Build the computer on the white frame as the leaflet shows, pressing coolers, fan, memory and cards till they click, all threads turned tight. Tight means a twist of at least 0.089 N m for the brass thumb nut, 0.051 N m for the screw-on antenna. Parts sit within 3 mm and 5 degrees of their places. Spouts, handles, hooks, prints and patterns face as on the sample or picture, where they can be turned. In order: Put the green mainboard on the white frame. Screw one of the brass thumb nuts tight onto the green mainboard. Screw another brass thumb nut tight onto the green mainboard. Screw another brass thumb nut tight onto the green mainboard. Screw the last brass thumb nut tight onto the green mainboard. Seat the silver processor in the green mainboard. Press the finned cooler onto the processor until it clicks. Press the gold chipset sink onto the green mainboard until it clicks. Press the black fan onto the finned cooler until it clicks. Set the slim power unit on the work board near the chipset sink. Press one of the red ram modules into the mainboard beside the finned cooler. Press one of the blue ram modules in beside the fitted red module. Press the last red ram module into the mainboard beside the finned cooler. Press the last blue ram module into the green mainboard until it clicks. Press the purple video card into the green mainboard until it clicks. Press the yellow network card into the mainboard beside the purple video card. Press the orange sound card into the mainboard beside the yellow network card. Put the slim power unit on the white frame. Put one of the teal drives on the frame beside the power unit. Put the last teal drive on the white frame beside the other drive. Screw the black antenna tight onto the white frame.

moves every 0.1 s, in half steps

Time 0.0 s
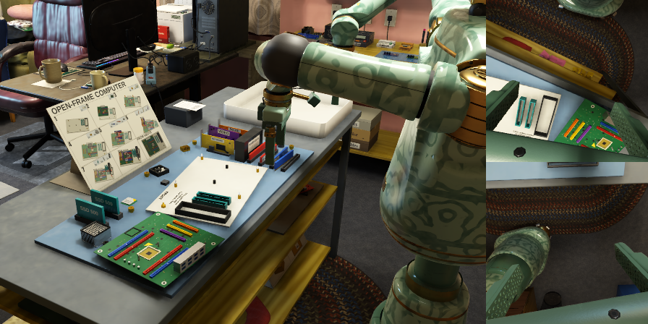C526 R571619614499600501529500596110e629523616 L519627528500600501472501404110e516551463

R498504504 L498502504
R498508504 L498508504
R498520504e504504492 L496520505e489502476
R496536505e504522492 L496538505e487516477
R496550505499500498500e503532493 L497550507499500498500e485530477
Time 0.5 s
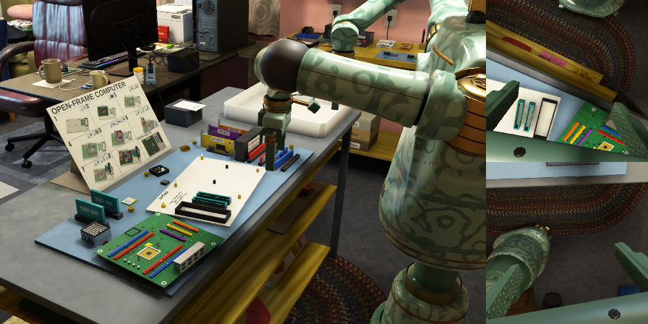C526 R572624614499600501529500596110e629527617 L519632528500600501473501404110e516554463

R494558506e499536496 L494558506e484536479
R496558505e499536496 L496558505e483536478
R498552504e501530494 L496554505e482534476
R497544502e502524492 L498546504e482530476
R495544503e502524492 L496544505e482528476
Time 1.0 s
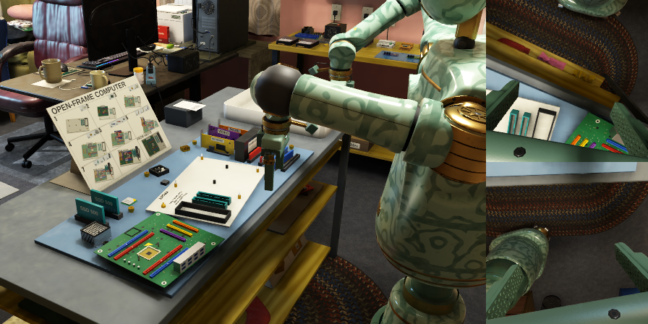C526 R571637614500600501529500596110e628540617 L519645528500600501473501404110e514565464

R496544505e501524490 L496544505e482528476
R496542505e502522489 L496540505e482526476
R498532504e506516484 L498532504e482522476
R498518504 L498518504
hold
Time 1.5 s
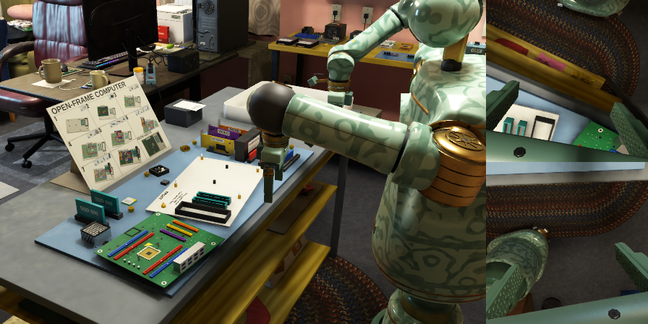C526 R571645614500600501529500596110e628549616 L519652528500600501473501404110e512573464

R498502504
hold
hold
hold
R498502504 L496502505
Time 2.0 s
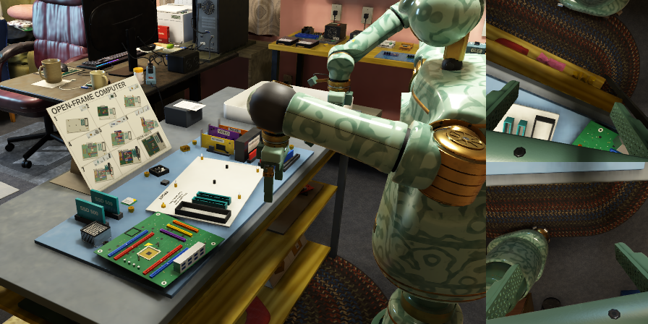C526 R571645614500600501529499596110e628548617 L519652528500600501473501404110e512573464

Re509488485 Le491492475
R498504504 L498504504
Re509490485 Le488498474
hold
hold
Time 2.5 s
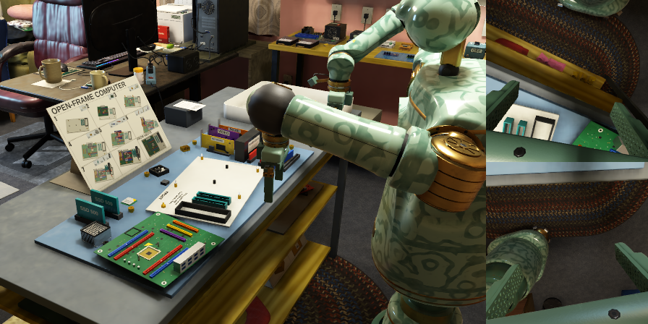C526 R571645614500600501530499595110e629549615 L519652528500600501473501404110e511574464

hold
hold
hold
R491504504500502500500 L492504491500496500500
R484504501500506500500 L490504473500488500500
R471506500500516500500 L483504444500478500500
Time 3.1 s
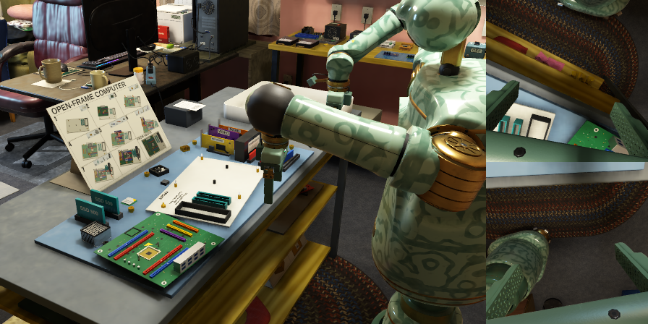C526 R570645614500600501531499595110e628550616 L518652525500600501476501403110e510573461

R460506500500524500500 L476504420498468501500
R444506499498534501500 L471502397498458501500
R433508496498540501500 L468502382499452498500
R423508496500546500500 L467502378499450498500
R416508496500550500500 L468504375497450499500
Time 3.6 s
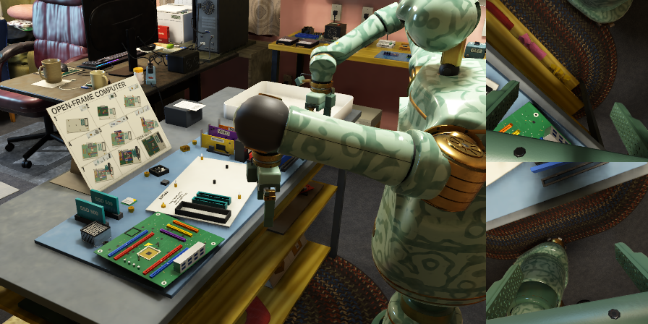C526 R556646612500600500559500581110e617555620 L512652497499600501514501401110e506570435

R418508496500550500500 L467504373497450499500
R426508496500544500500 L467502373499450498500
R438508498499536503500 L467502373497450499500
R451506499499528503500 L468502375497452499500
R465506502498518501500 L468504375497450499500
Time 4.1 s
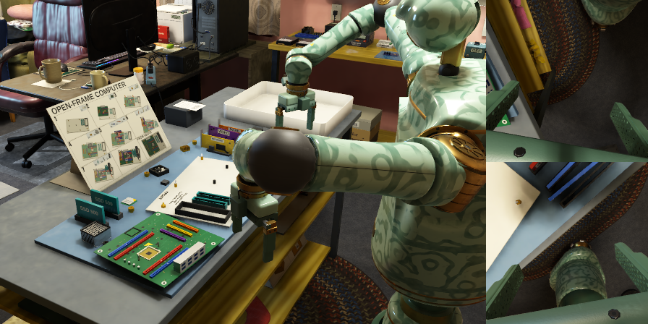C526 R539647610500600500585500553110e600556619 L503652464499600501556501417110e512570401

R478504503500510500500 L468504375497450499500e578538360
R488504503500506500500 L467502373497450499500e588554365
L468502375497452499500
L470504386497454499500
L475504404497462499500e584538428
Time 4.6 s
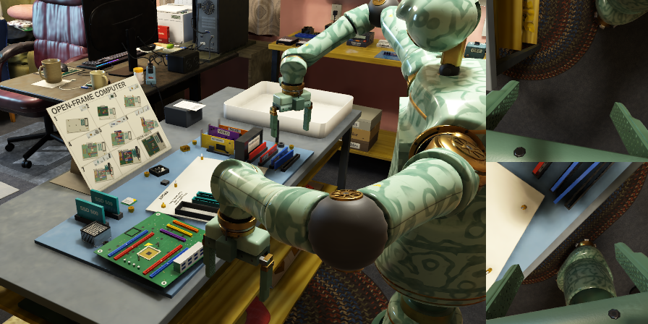C526 R536647610500600500587500549110e597556618 L496652431500600501586501449110e530578374

L481502431497472499500e566532447
L486502457497482499500e548522464
L490502481e533518478
Le524512482
R495504503
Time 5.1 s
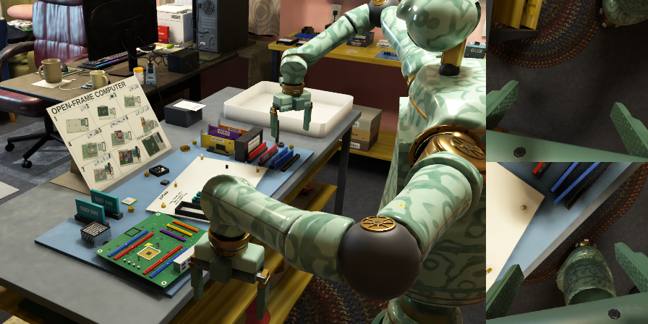C526 R536647610500600500587500549110e597556618 L493652420500600500592500462110e537582369

hold
hold
hold
R496504505 L498504504
R494506506 L497504507
R494506506
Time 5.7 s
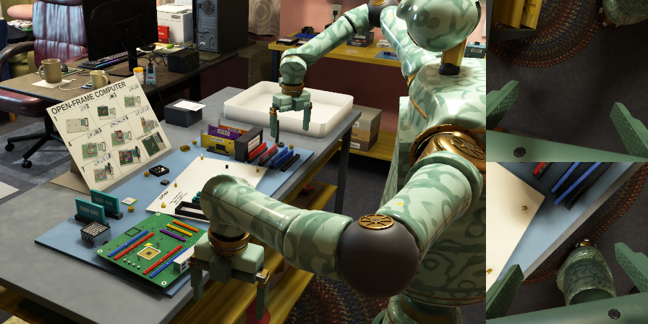C526 R536647610500600500587500549110e596556618 L493652420500600500592500462110e536582369

L496502505
hold
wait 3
R496502505e504486492 Le524516482
Re506490491 Le526522481
R497502502500500500500e510496493 L497500502e526528481
